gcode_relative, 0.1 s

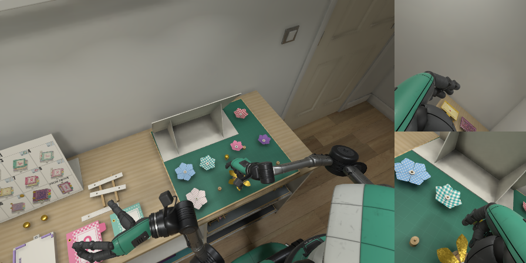R 470 48 913, 0 14 -99, 100 5 1, 64, tips 15 -7 124, 15 100 125, 6 43 74, -10 40 66, -21 39 60. L 382 527 1248, 73 67 -14, 65 -74 -16, 96, tips 15 12 123, 21 -106 124, 4 -106 125, -13 -107 122, -28 -104 102. Base. Camera 141 351 1829, 54 -23 -81, -42 -91 -2

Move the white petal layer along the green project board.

T1 G91 G1 X1.4 Y19.4 Z-0.5 A3.3 B0.7 C1.9 S64.3
